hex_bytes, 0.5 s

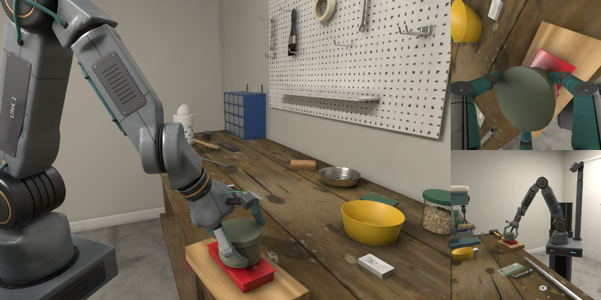R 21 322 526, 50 83 24, -76 55 -35, 87, tips 0 -52 146, 43 26 146, -45 27 146. Camera 421, -1 25 97, 100 4 0

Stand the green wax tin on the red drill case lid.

7FF81E82280080080050D80068B8339E78F187860C90B877
